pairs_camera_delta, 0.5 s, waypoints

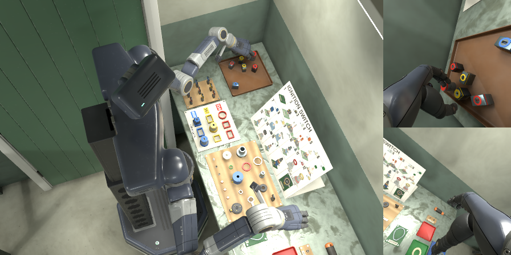R 300 301 1396, 2 44 90, 96 -27 11, 96, tips 15 -12 123, 21 106 124, 4 106 125, -13 107 122, -28 104 102. L 253 -363 2132, 14 8 99, -95 -27 15, 47, tips 15 -16 124, 24 -77 126, 6 -78 126, -10 -40 66, -22 -39 60. Base. Camera 1838, -2 -44 -90

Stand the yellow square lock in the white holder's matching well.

R: position x=+1 y=+0 z=+0 | L: position x=-1 y=+8 z=+14 rotation rx=+0.0 ry=-0.1 rz=-0.1 grip=-11 thumb thumb_x=+0 thumb_y=-5 thumb_z=+0 index index_x=+0 index_y=+6 index_z=+0 middle middle_x=+0 middle_y=+6 middle_z=+0 ring ring_x=+0 ring_y=+0 ring_z=+0 little little_x=+0 little_y=+0 little_z=+0 | base forward=+0 left=+0 turn_left=+0.0
